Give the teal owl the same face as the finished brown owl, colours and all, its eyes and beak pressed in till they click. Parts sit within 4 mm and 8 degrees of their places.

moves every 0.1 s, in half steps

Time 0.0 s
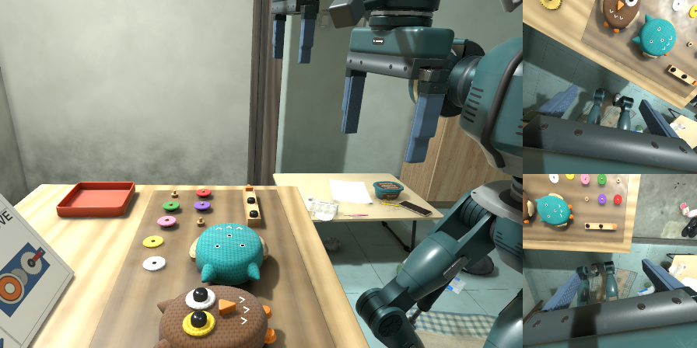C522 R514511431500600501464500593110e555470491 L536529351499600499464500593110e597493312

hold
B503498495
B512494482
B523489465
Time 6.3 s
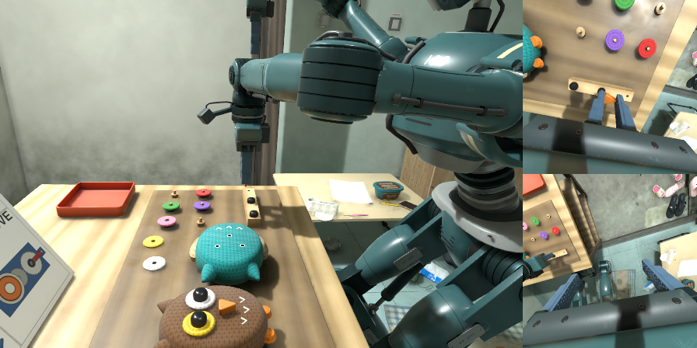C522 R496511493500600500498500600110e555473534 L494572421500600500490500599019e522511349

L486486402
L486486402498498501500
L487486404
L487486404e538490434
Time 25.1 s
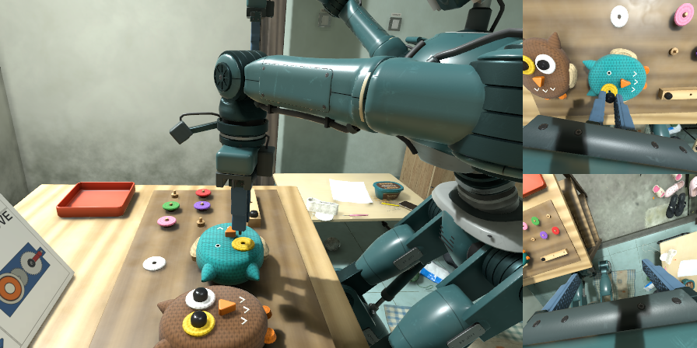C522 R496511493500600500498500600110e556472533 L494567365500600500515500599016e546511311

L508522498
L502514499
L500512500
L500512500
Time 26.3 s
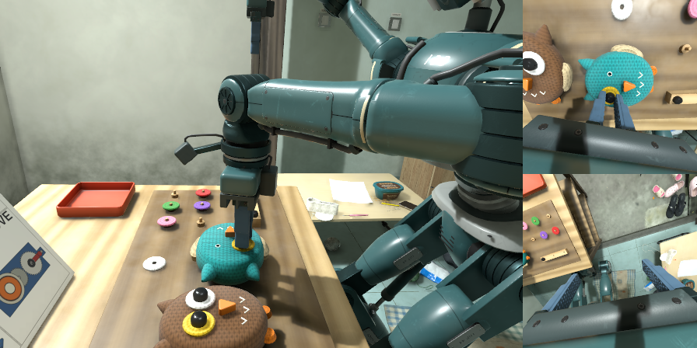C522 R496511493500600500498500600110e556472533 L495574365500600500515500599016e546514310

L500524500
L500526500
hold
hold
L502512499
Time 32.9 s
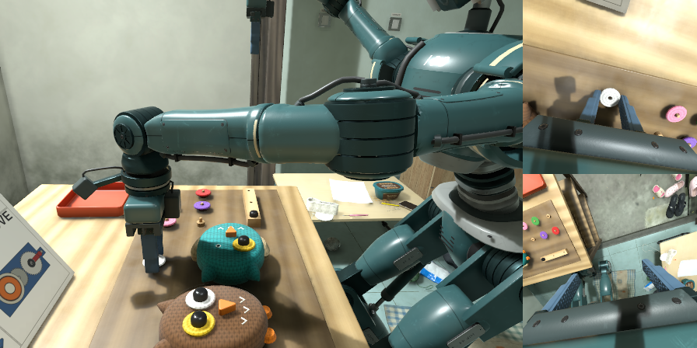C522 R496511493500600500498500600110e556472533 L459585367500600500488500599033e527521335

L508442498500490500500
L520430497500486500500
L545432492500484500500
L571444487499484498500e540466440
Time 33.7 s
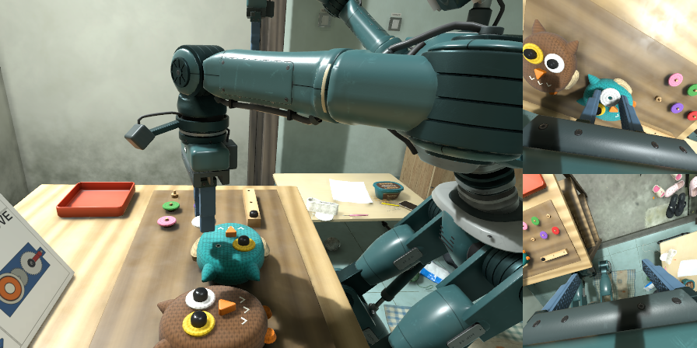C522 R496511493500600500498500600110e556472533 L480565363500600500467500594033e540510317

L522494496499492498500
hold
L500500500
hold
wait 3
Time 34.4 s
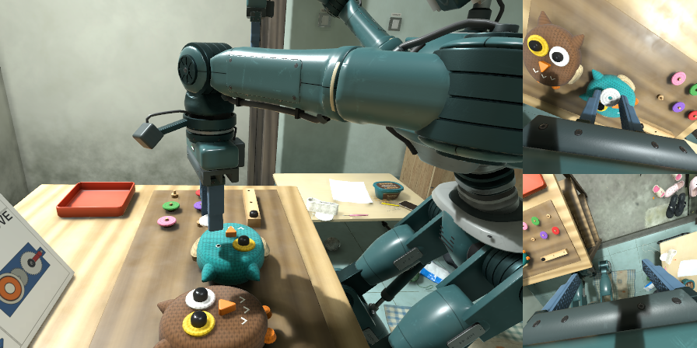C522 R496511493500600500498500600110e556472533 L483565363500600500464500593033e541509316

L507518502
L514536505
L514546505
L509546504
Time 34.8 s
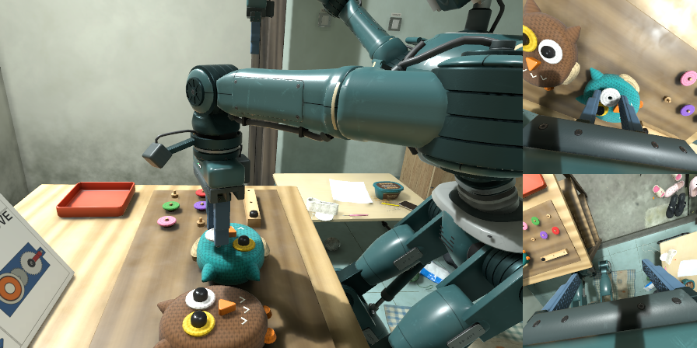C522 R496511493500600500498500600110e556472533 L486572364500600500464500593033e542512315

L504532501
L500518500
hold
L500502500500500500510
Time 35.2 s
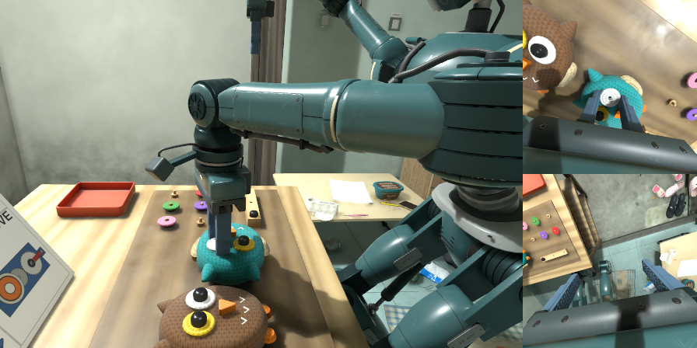C522 R496511493500600500498500600110e556472533 L486575364500600500464500593035e542514315

hold
hold
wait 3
L500488500
L503472505500500500487
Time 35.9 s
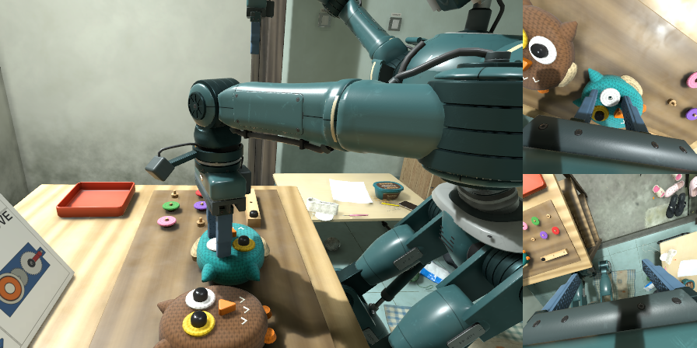C522 R496511493500600500498500600110e556472533 L486575364500600500464500593043e542513314

L509466527
L517474549
L525490572
L529504585e470492535
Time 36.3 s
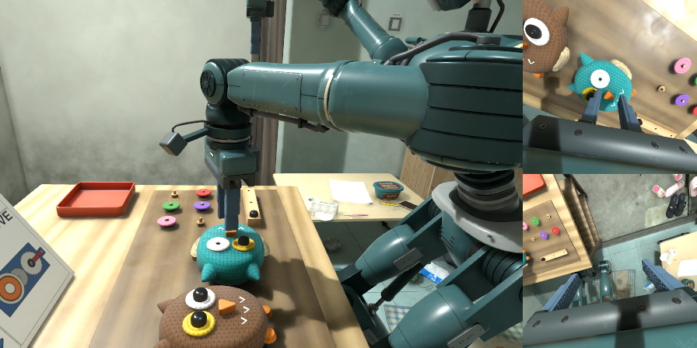C522 R496511493500600500498500600110e556472533 L489570373500600500464500593030e539511318

L533512591e466494542
L532514589
L531514583
L527512578
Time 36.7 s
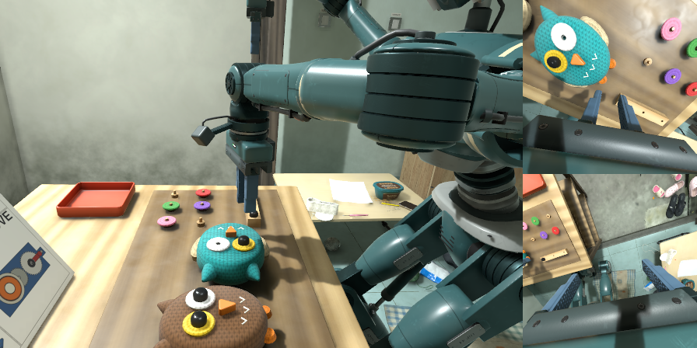C522 R496511493500600500498500600110e556472533 L496572393500600499464501593030e531511327

L522510560
L515506540
L507502519
hold
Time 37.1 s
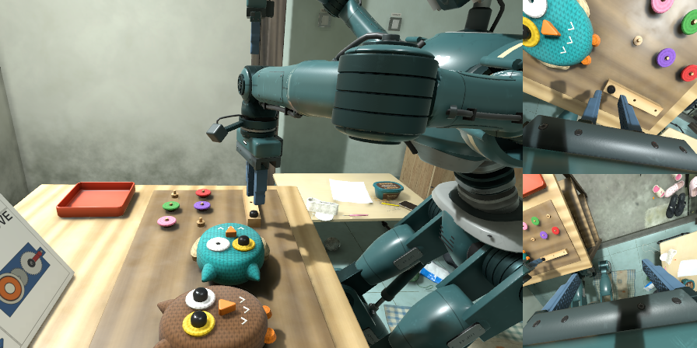C522 R496511493500600500498500600110e556472533 L499574402500600499464501593030e528511333

hold
hold
hold
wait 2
L498514501
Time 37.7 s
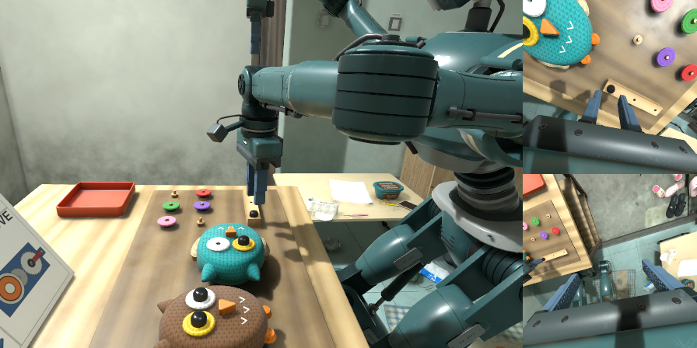C522 R496511493500600500498500600110e556472533 L499574402500600500464500593030e528512333

L498528501
L499536502
L500536500
L500528500
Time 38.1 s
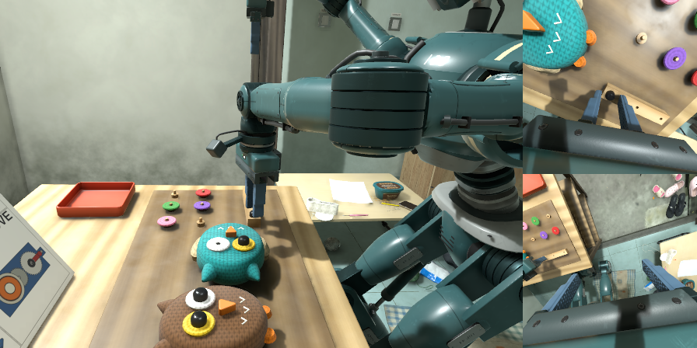C522 R496511493500600500498500600110e556472533 L499582402500600500464500593030e527515334

L500516500
hold
hold
L500500500500500500470
hold
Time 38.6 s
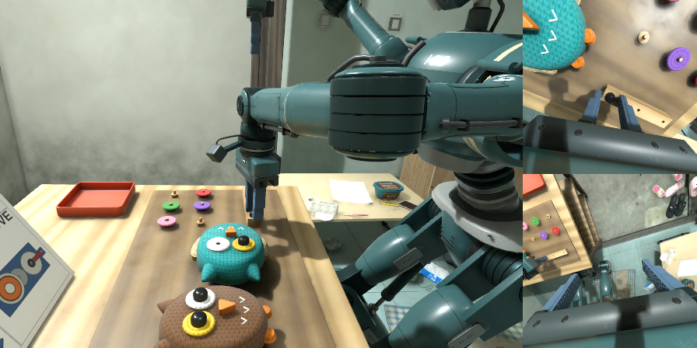C522 R496511493500600500498500600110e556472533 L499583402500600500464500593029e527516334

hold
hold
hold
hold
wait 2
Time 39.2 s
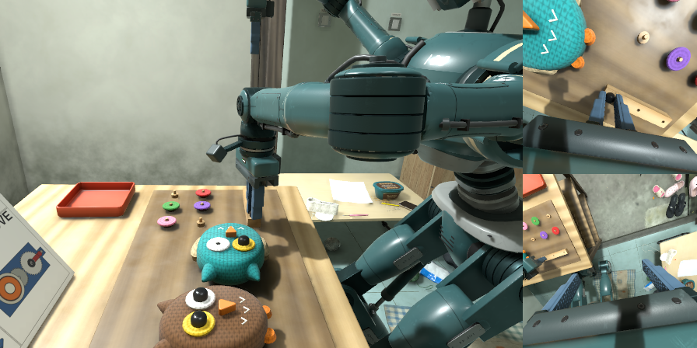C522 R496511493500600500498500600110e556472533 L499583402500600500464500593016e527516334

L500482500
L499462496
L493444481e510466485
L485436460
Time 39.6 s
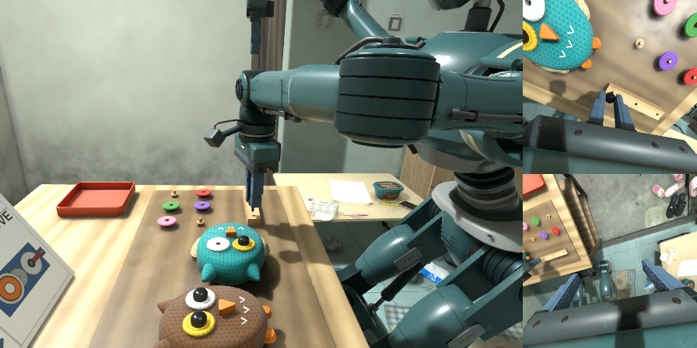C522 R496511493500600500498500600110e556472533 L498574399500600500464500593016e528512333

L474446434
L467464414
L463472402
L463476400
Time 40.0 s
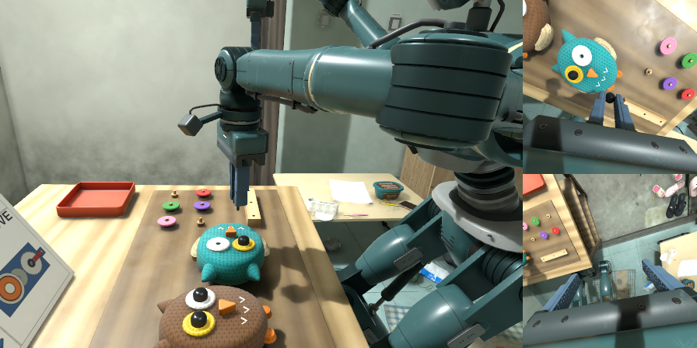C522 R496511493500600500498500600110e556472533 L491565381500600500464500593016e535509322

L464484404
L468492413
L477506436
L486520464
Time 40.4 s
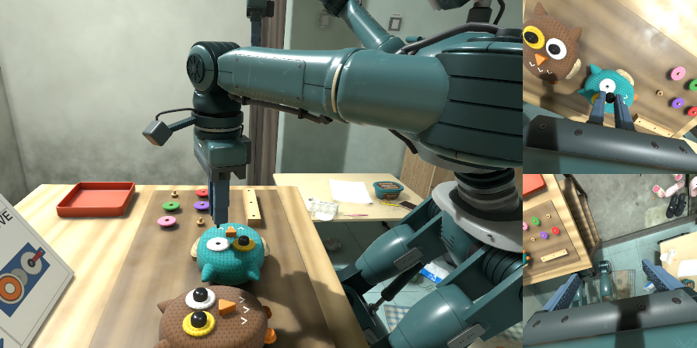C522 R496511493500600500498500600110e556472533 L485565364500600500464500593016e541510315

L493516483
hold
L500500500
hold
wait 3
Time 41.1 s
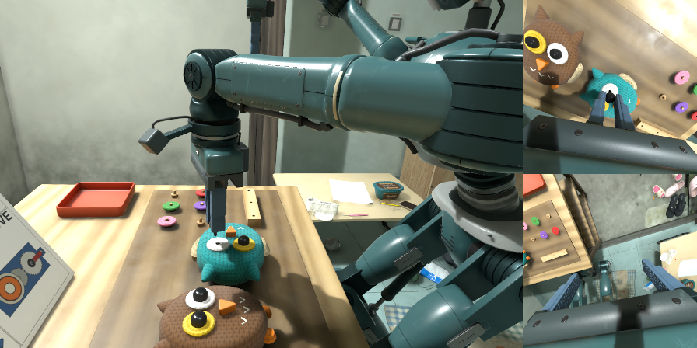C522 R496511493500600500498500600110e556472533 L485566363500600500464500593016e542511315

L505512503
L507522504
L507522502
L502514501
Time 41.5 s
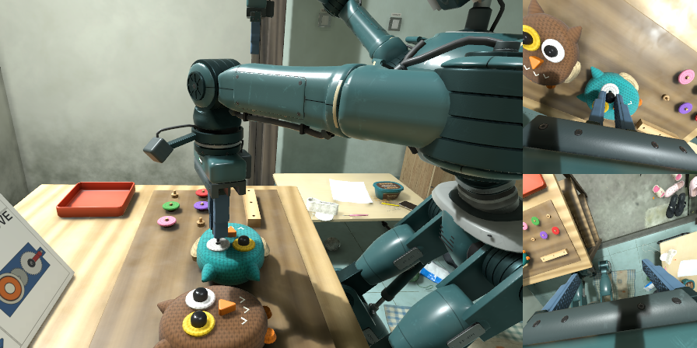C522 R496511493500600500498500600110e556472533 L486570364500600500464500593016e542512314

L500512500
L500510500e502494499
L500510500e502494499
L500508500e500500500
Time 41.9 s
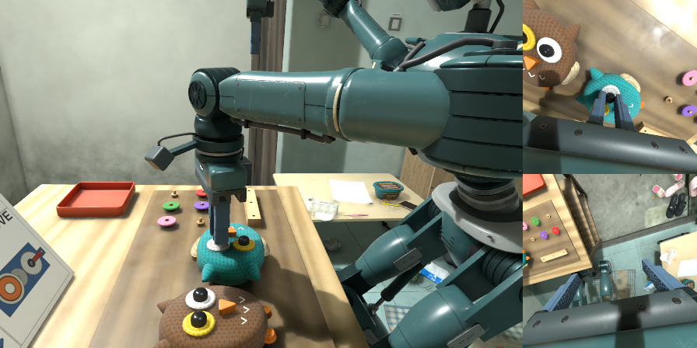C522 R496511493500600500498500600110e556472533 L486572364500600500464500593016e542512314

L500506500e498506501
L500504500e500502500
hold
hold
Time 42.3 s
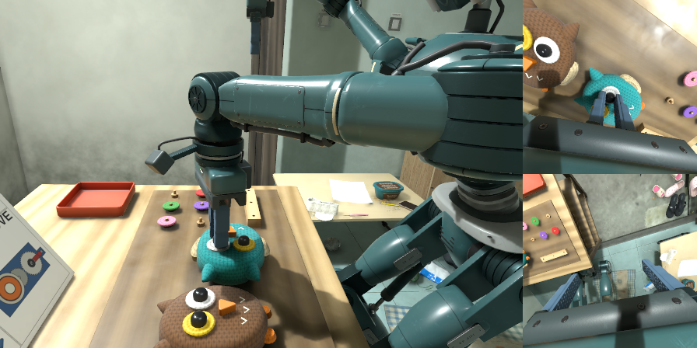C522 R496511493501600500498500600110e556473533 L486573364500600500464500593016e542512314

hold
hold
L500506500
L500514500
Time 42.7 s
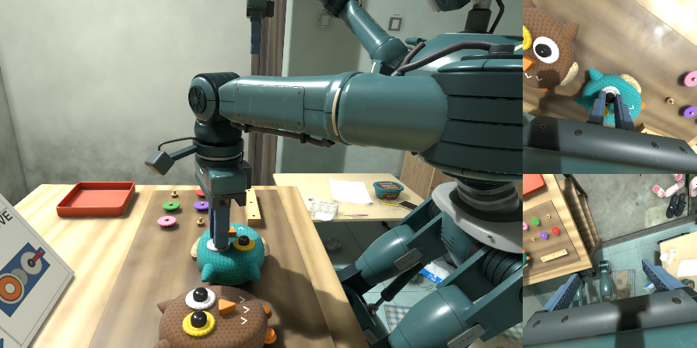C522 R496511493500600500498500600110e556472533 L486574364500600500464500593016e542512314

L500520500
L500524500
L500526500
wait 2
L502512499
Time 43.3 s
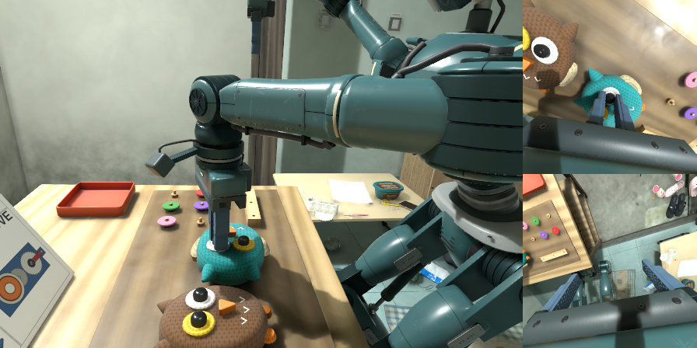C522 R496511493500600500498500600110e556472533 L486574364499600500464500593017e542513314

L502502499
L500496500
L500490500
L501488502
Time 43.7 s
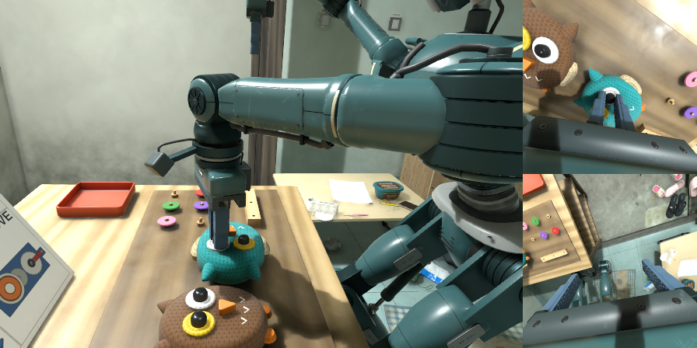C522 R496511493500600500498500600110e556472533 L486573364500600500464500593017e542513314

hold
hold
hold
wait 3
L500506500
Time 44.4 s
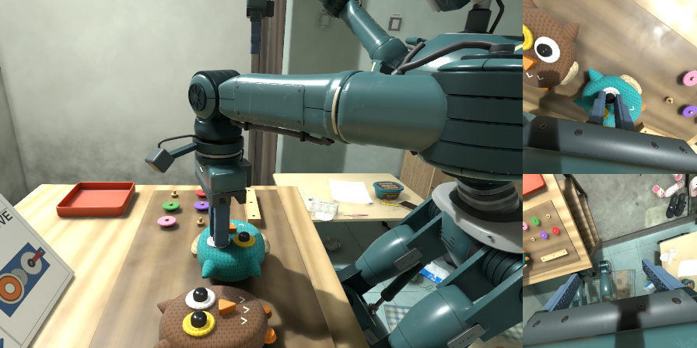C522 R496511493500600500498500600110e556472533 L486573364500600500464500593017e542512315

L500510500
L499508498
L499502498500500500510
L500500500500500500508
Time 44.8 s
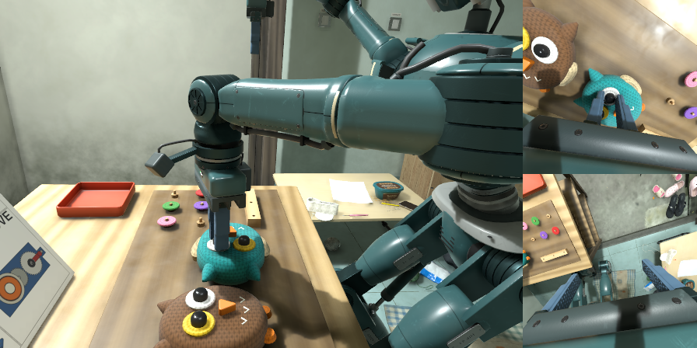C522 R496511493500600500498500600110e556472533 L486574364500600500464500593025e542513314

hold
hold
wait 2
L502480499
L504454499500500500535
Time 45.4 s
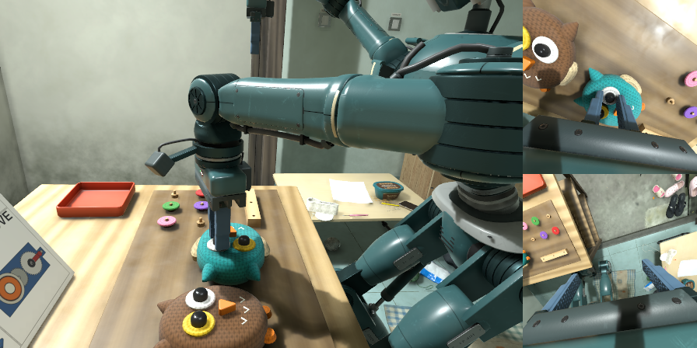C522 R496511493500600500498500600110e556472533 L486573364500600500464500593025e542512314

L515430500
L525416502
L537414500
L546422500
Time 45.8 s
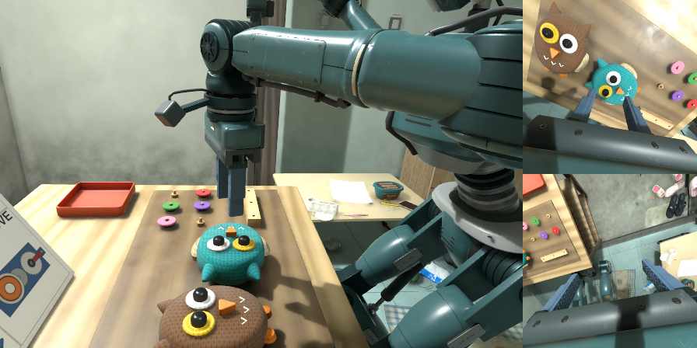C522 R496511493500600500498500600110e556472533 L491556364500600500464500593054e545507312

L544442501
L533464499
L516482500
hold
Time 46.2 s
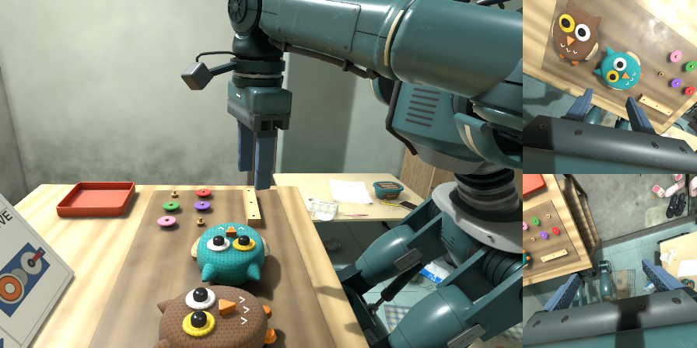C522 R496511493500600500498500600110e556472533 L498547364500600500464500593060e549504310

hold
hold
hold
hold
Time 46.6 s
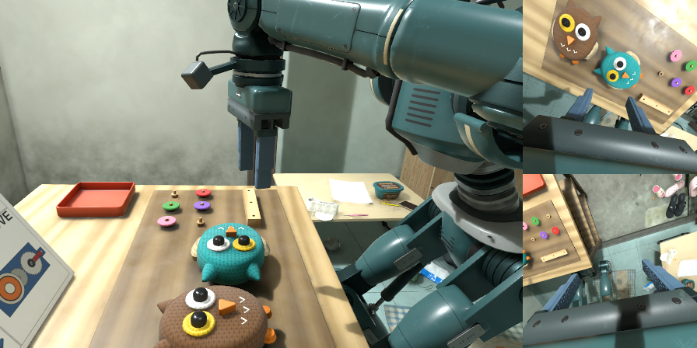C522 R496511493500600500498500600110e556472533 L498547364500600500464500593060e549504310

hold
hold
hold
hold
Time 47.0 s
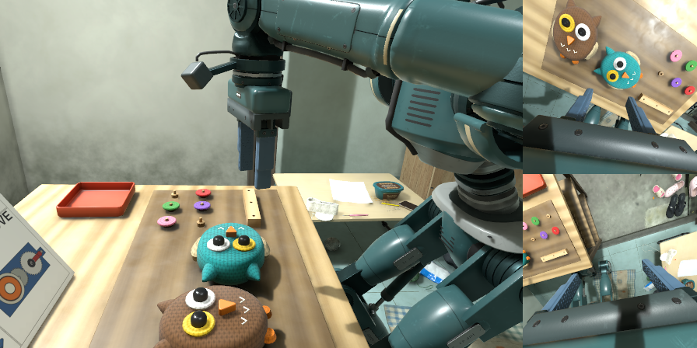C522 R496511493500600500498500600110e556472533 L498547364500600500464500593060e549504310

done
